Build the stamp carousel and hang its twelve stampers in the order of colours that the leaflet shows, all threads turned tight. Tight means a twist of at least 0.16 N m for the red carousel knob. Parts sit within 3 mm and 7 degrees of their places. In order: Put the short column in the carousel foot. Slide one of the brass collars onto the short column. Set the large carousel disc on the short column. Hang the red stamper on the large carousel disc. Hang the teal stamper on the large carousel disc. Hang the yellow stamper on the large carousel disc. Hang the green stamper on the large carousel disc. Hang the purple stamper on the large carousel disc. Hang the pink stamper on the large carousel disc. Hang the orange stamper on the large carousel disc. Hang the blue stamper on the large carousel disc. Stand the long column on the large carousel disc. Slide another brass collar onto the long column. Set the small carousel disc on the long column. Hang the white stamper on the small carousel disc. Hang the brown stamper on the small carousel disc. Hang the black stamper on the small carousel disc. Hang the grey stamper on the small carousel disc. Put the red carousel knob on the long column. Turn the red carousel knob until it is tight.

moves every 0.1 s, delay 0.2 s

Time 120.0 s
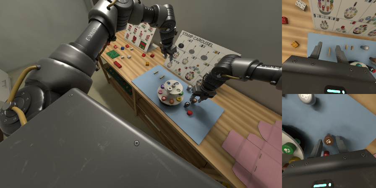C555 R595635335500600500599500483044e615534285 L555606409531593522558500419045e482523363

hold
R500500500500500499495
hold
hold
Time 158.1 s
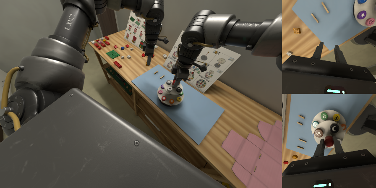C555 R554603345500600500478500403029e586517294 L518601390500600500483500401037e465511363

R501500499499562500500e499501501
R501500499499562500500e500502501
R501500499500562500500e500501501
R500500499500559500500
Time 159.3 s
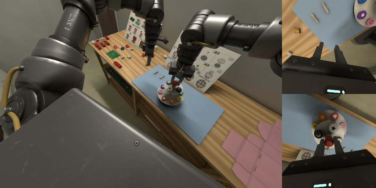C555 R554603345500600500403500524029e586519295 L518601390500600500483500401037e465511363

hold
R499500500500487500500
R500500500500466500500e496489497
R500500500500448500500
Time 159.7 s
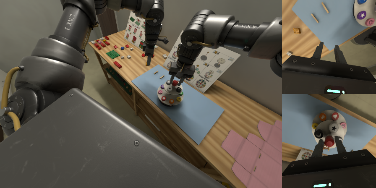C555 R554603345500600500403500524038e586519295 L517601390500600500483500401037e465511363

R500499499500440500500
R499499499500439500500
R500500500500439500500e492484496
R500500500500439500500
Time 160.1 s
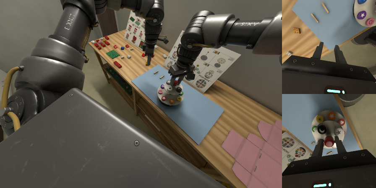C555 R554603345500600500409500459038e584515294 L517600390500600500483500401037e465511363

R500499500500439500500
R500499499500439500500e495492497
R500500500500439500500
R500500500500439501500e499498499
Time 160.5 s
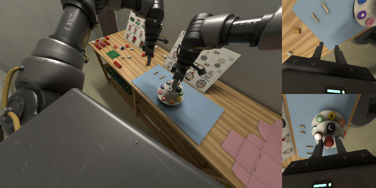C555 R554603345500600500466500406038e581509292 L517601390500600500483500401037e465511363

R500500500500439501500e501499500
R501499500500439500500e503502501
R500500500500439500500e501501500
R500500500500439500500e500501500
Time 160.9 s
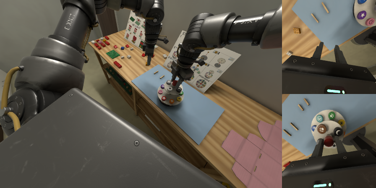C555 R554603345500600500544500410038e580508292 L518601390500600500483500401037e465511363

R500500500500439500500e500500499
R500500500501438500500e501500500
R500500500500439500500e501501500
R500500499500438500500e501500500
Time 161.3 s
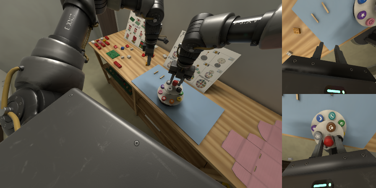C555 R554603345500600500595500470038e580508292 L517601390500600500483500401037e465511363

R500500499500440500500e500500500
R500500500500439501500e501500500
R500499500500438501500e499497499
R500500500500439500500e499498499
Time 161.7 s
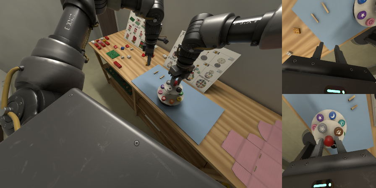C555 R554603345500600500588500548038e580508292 L517601390500600500483500401037e465511363

R500500500500438500500e499500500
R500500500500439500500e501501500
R500499500500439500500e500500500
R500500500500452500500
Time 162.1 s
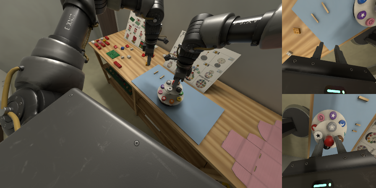C555 R554603345500600500526500597038e580508292 L517601390500600500483500401037e465511363

R500500499500472500500
hold
hold
R500500500500500500486
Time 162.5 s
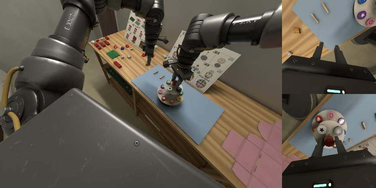C555 R554603345500600500472500596038e580507292 L517601390500600500483500401037e465511363

hold
hold
hold
R500500499500512500491
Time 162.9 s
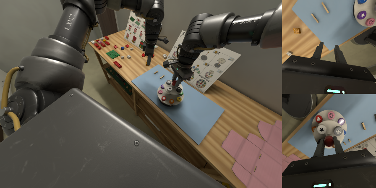C555 R553603345500600500472500596029e579507292 L517601390500600500483500401037e465511363

R500500499500534500500
R500500499500553500500
R500500499500561500500
R500500499500561500500
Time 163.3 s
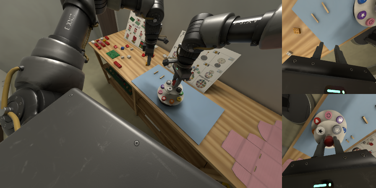C555 R554603345500600500498500600029e580508292 L517601390500600500483500401037e465511363

R500500500500561500500
R500500500500562500500
R500500500500560500500e505511503
R500500500500561500500e503505501
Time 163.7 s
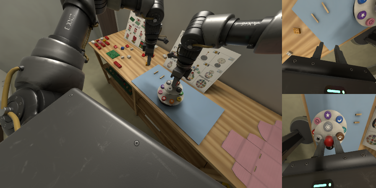C555 R553603345500600500571500571029e584514293 L517601390500600500483500401037e465511363

R500500500500562500500e501501500
R500500500500562500500e500500500
R501500500500562500500e501501500
R501500500500561500500e500500500
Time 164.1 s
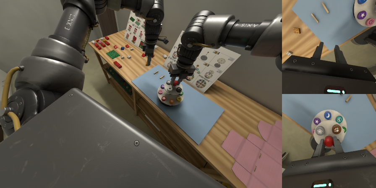C555 R553603345500600500600500509029e585517294 L517601390500600500483500401037e465511363

R501500500500561500500e499501501
R501500500499562500500e499500500
R501500500499562500500e498498500
R501500499499562500500e499499500
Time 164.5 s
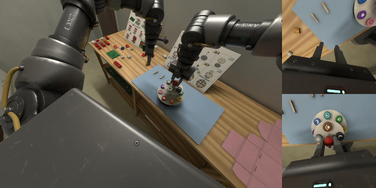C555 R553603345500600500568501427029e586517294 L518600390500600500483500401037e465511363

R501500499499561499500e500501500
R501500499499562499500e498501501
R501500499499561500500e498500501
R501500499499561500500e499500500
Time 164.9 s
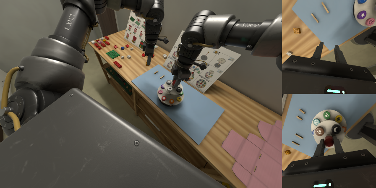C555 R553603345500600500494500400029e586517294 L518601390500600500483500401037e465511363

R501500499499561500500e499499500
R501500499499561500500e500501500
R501500499499561500500e500501500
R501500499499561500500
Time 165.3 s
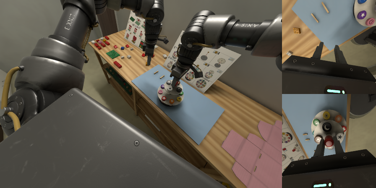C555 R554603345500600501424500435029e586517294 L518601390500600500483500401037e465511363

R501500499499562500500e500503501
R501500499500549500500
R500500499500527500500
hold
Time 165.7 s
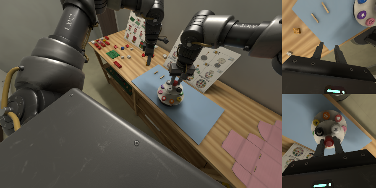C555 R554603345500600500400500510029e586518294 L517601390500600500483500401037e465511363

hold
hold
R500500499500500500510
R501500499500500500508
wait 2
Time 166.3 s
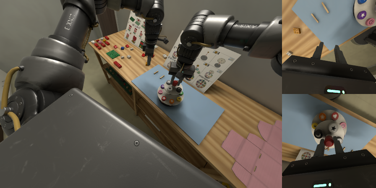C555 R553603345500600500403500524029e586519295 L517601390500600500483500401037e465511363

R500500500500496500500
R499500500500478500500e497492498
R499499500500457500500
R499499499500443500500
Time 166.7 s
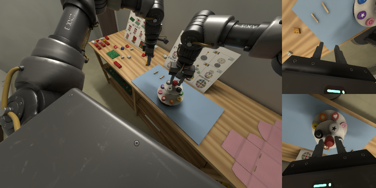C555 R554603345500600500403500523037e586519295 L517601390500600500483500401037e465511363

R500499500500439501500e493484496
R500500500500439501500
R500500500500438500500
R500500499500439500500
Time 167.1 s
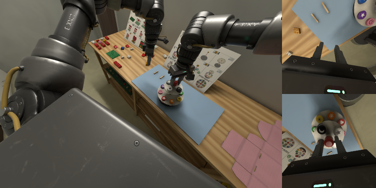C555 R553603345500600500408500460037e584514293 L517601390500600500483500401037e465511363

R500500500500439500500
R500499500500440500500e497496499
R500500500500439500500
R500500500500439500500e502500499
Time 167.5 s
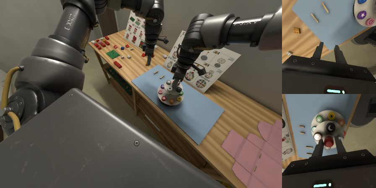C555 R554604345500600500457500410037e581509292 L517601390500600500483500401037e465511363

R501500500500438500500e502502500
R500499500501439500500e504502500
R500500500500439500500e501501500
R500500499500439500500e500499499
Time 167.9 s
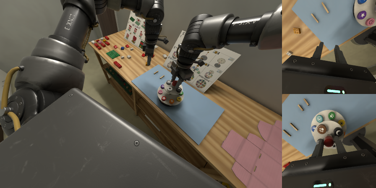C555 R554604345500600500544500410037e580509292 L517601390500600500483500401037e465511363

R500500499500439500500e499498499
R500500500500439500500e498497499
R500500500500438500500e499499500
R500500500500438500500e501501500
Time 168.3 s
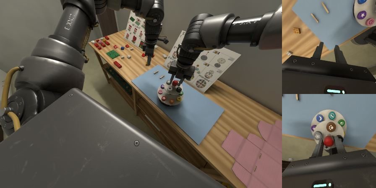C555 R554603345500600500595500469037e580508292 L517601390500600500483500401037e465511363

R500499500500438501500e502501500
R500499500500439501500e501500500
R500500500500439500500e500500500
R500500500500439500500e500500500
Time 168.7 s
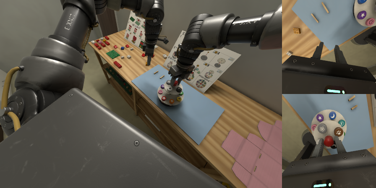C555 R554603345500600500592500539037e580508292 L517601390500600500483500401037e465511363

R500500499500438500500e500500500
R500500500500439500500e501501500
R500500500500442500500e501501500
R500500500500461500500
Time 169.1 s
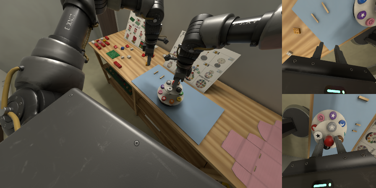C555 R554603345500600500527500596037e580508292 L517601390500600500483500401037e465511363

hold
hold
R500499500500500500481
hold
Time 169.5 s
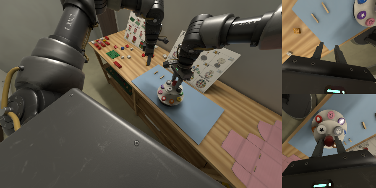C555 R554604345500600500472500596037e580508292 L517601390500600500483500401037e465511363

R500500500
R500500499
R500500499500504500500
R500500499500522500500
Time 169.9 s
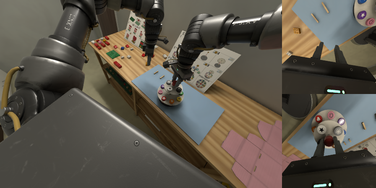C555 R554604345500600500472500596029e580508292 L517601390500600500483500401037e465511363

R500500499500543500500
R500500499500556500500
R500500499500560500500
R500500500500560500500
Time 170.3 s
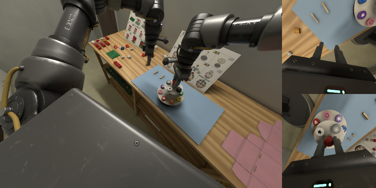C555 R554604345500600500498500600029e581510292 L517601390500600500483500401037e465511363

R500500500500560500500
R500500500500561500500
R500500500500561500500e504507501
R500500500500560500500e500498499
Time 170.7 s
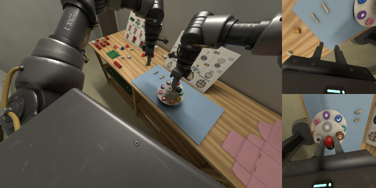C555 R554604345500600500576500565029e585516294 L517601390500600500483500401037e465511363

R500500500500560500500
R500500500500560500500e500500500
R501500500500560500500e500499500
R501500500500559500500e499498500
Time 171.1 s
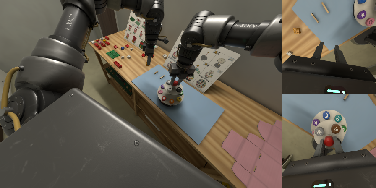C555 R554604345500600500600500501029e586517294 L518601390500600500483500401037e465511363

R501500500500559500500e500500500
R501500500500560500500e500500500
R501500500500561500500e500500500
R501500500500561500500e498499501
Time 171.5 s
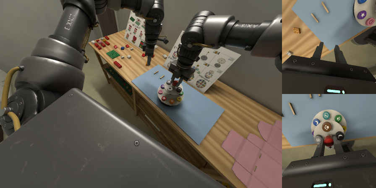C555 R553603345500600500564500423029e586517294 L518601390500600500483500401037e465511363

R501500500500560500500e500500500
R501500499499560500500e499499500
R501500499499560500500e499500500
R501500499500561500500e500501501
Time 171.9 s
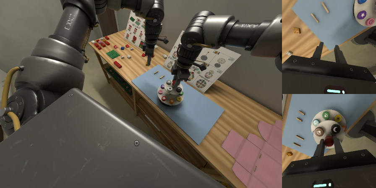C555 R553604345500600500490500400029e586517294 L518601390500600500483500401037e465511363

R501500499500559500500e500500500
R501500499499551500500
R501500499499541500500e499499500
R501500499499535500500e499498500
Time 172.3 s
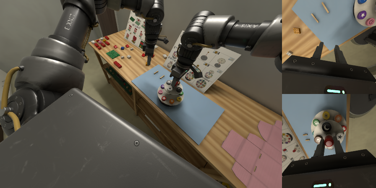C555 R553603345500600500423500436029e586517294 L517601390500600500483500401037e465510363

R501500499500534500500
R501500499500534500500
R501500499500532500500e501504501
R500500499500522500500
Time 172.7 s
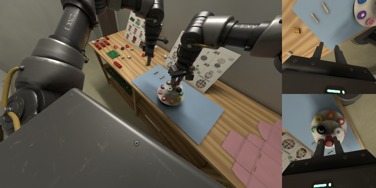C555 R554604345500600500403500478029e586517294 L518601390500600500483500401037e465511363

R500500500500511500500
hold
hold
hold
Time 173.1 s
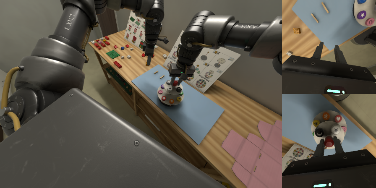C555 R553604345500600500400500502029e586518295 L517600390500600500483500401037e465511363

R501500501500512500500
R501500501500521500500
R501500500500519500500
hold
